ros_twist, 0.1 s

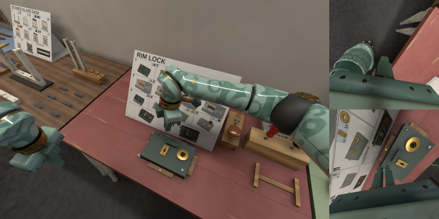R 501 -10 93, -2 7 -100, -97 -24 1, 8. L 358 333 98, 0 0 -100, 98 -21 0, 0. Base. Head 0 48. Camera 164 0 565, 67 0 -74, 0 -100 0

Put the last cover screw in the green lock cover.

right_twist: {linear: {x: 0.007, y: 0.067, z: -0.055}, angular: {x: 0.01, y: 0.00, z: 0.14}}
right_gripper: {position: 0.000}
left_twist: {linear: {x: 0.000, y: 0.000, z: 0.000}, angular: {x: 0.00, y: 0.00, z: 0.00}}
left_gripper: {position: 0.000}
cmd_vel: {linear: {x: 0.000, y: 0.000}, angular: {z: 0.00}}
head: {pan: 0.00, tilt: 0.00}
